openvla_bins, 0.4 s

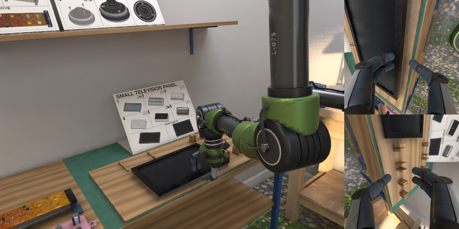R 315 90 1009, -37 50 78, -45 -83 32, 44, tips 0 -31 146, 12 30 147, -12 30 147. L 102 208 917, -25 70 67, 52 68 -52, 30, tips 0 25 145, 12 -23 146, -12 -23 146. Base. Camera 556, -6 -94 -33

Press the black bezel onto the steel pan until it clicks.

128 128 128 128 128 128 90 128 128 128 128 128 128 128 128 128 131 107 115 128 128 128 61 128 128 128 128 128 128 128 128 128 128 128 128
